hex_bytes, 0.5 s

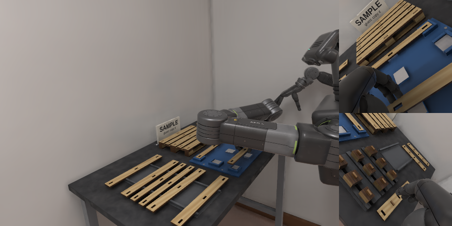R 649 375 1237, 0 100 0, -92 0 40, 96, tips 15 -12 123, 21 106 124, 4 106 125, -13 107 122, -28 104 102. L 302 450 919, 0 100 0, 76 0 -65, 21, tips 15 -28 124, 23 -64 125, 6 -64 125, -10 -43 56, -22 -42 51. Base. Camera 502, -2 27 96, 100 8 0

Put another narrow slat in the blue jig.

8048037FE8008008000008008008008008008008008008008008008008008008008A884D88B800800800EFA800800800800800800800800800800800800800800800800800800
